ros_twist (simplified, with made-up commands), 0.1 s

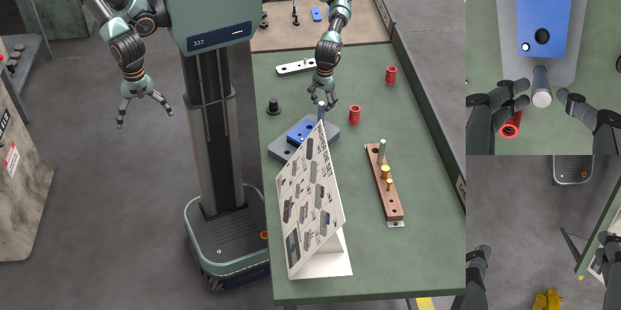R 397 -332 1360, 0 0 -100, 0 100 0, 126, tips 0 -75 146, 12 74 147, -12 74 147. L 246 328 1060, -5 -2 -100, -91 -41 5, 32, tips 0 25 145, 12 -24 146, -12 -24 146. Base. Camera 1628 -455 2358, -68 21 -70, 36 93 -7

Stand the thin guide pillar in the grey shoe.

right_twist: {linear: {x: 0.000, y: 0.000, z: 0.000}, angular: {x: 0.00, y: 0.00, z: 0.00}}
right_gripper: {position: 0.126}
right_thumb: {thumb_x: 0.000, thumb_y: 0.000, thumb_z: 0.000}
right_index: {index_x: 0.000, index_y: 0.000, index_z: 0.000}
right_middle: {middle_x: 0.000, middle_y: 0.000, middle_z: 0.000}
left_twist: {linear: {x: 0.094, y: 0.036, z: 0.111}, angular: {x: 0.03, y: 0.06, z: 0.21}}
left_gripper: {position: 0.033}
left_thumb: {thumb_x: 0.000, thumb_y: 0.000, thumb_z: 0.000}
left_index: {index_x: 0.000, index_y: 0.000, index_z: 0.000}
left_middle: {middle_x: 0.000, middle_y: 0.000, middle_z: 0.000}
cmd_vel: {linear: {x: 0.000, y: 0.000}, angular: {z: 0.00}}
